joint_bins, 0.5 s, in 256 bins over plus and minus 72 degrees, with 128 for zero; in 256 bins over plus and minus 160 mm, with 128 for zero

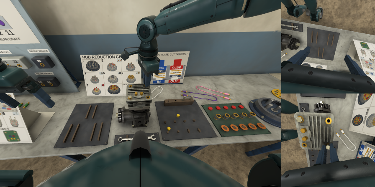R joints 128 11 -124 91 130 -69 133, 450 -28 1046, 0 -1 -100, 95 32 0, 12. L joints 94 87 -68 128 107 -110 44, 301 356 1079, 0 0 -100, 0 100 0, 110. Torso joints 393. Base. Head 0 46. Camera 110 0 1322, 70 0 -72, 0 -100 0

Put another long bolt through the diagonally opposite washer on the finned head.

128 128 128 128 128 128 128 62 128 128 128 128 128 128 128 254 128 128 128 128 128 128
